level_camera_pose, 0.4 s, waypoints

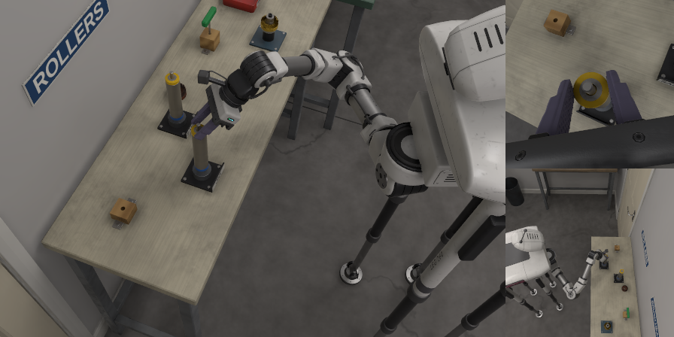R -89 1012 780, -62 77 -16, -23 2 97, 36. Base. Camera 1224, 4 84 55, 100 -4 0
R478753445438577484477502597036 B500500500

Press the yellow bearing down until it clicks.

R478755445438577484477502597001
